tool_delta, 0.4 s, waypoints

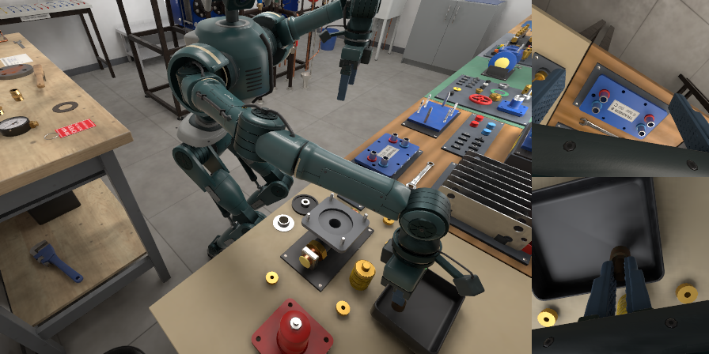R 264 511 234, 13 98 -13, -71 0 -71, 11. L 237 333 760, 0 100 0, 43 0 90, 110. Base. Camera 1354, 1 67 74, 100 -1 0

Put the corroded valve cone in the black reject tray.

R497500514500500500489 L500500500
